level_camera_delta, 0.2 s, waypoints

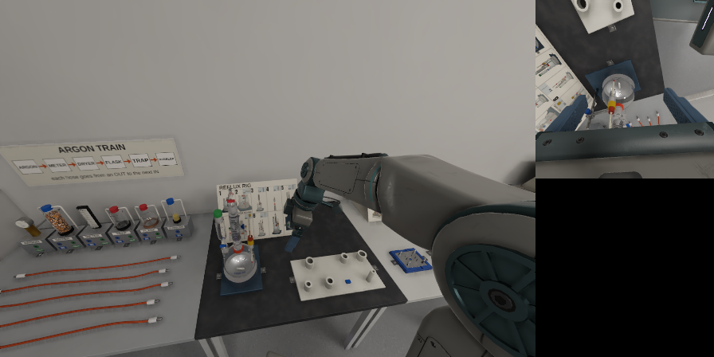R 69 438 388, -26 97 3, -12 0 -99, 110. Base. Camera 763, 0 53 85, 100 0 0

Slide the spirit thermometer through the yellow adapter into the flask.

done
